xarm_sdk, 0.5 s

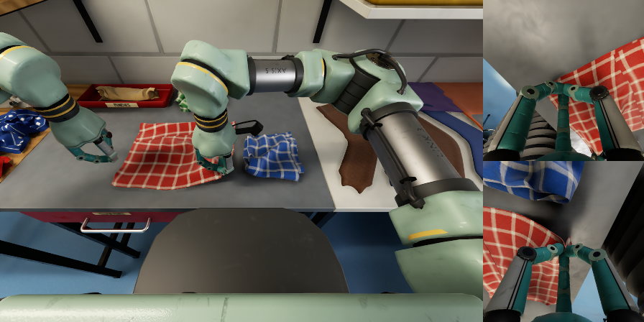R 375 56 837, 5 0 -100, -94 33 -5, 0, tips 0 -8 144, 4 7 143, -7 5 144. L 403 352 837, 5 -1 -100, 100 5 5, 0, tips 0 5 142, 6 -2 142, -5 -3 142. Base. Head 0 52. Camera 100 2 1207, 62 0 -79, 0 -100 0
right.set_servo_cartesian([375.2, 56.3, 837.0, -177.4, 0.7, -109.2])
right.set_gripper_position(1)
right.move_thumb(0.0, -8.3, 143.7)
right.move_index(3.7, 6.5, 142.8)
right.move_middle(-6.8, 5.0, 143.8)
left.set_servo_cartesian([403.0, 351.5, 837.2, 177.2, 0.5, 93.1])
left.set_gripper_position(0)
left.move_thumb(0.0, 5.4, 141.9)
left.move_index(5.7, -1.7, 141.8)
left.move_middle(-4.5, -2.8, 142.1)
base.move(0.0, 0.0, 0.0)
head.move(-0.1, 51.5)

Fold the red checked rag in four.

right.set_servo_cartesian([380.8, 55.7, 865.6, -174.9, 1.0, -109.1])
right.set_gripper_position(140)
right.move_thumb(0.0, 13.3, 129.7)
right.move_index(-19.6, -11.0, 120.9)
right.move_middle(20.2, -12.0, 119.8)
left.set_servo_cartesian([405.5, 351.9, 866.6, 174.8, 0.8, 93.1])
left.move_thumb(0.0, 5.2, 146.5)
left.move_index(4.9, -2.9, 146.4)
left.move_middle(-3.9, -2.3, 146.9)
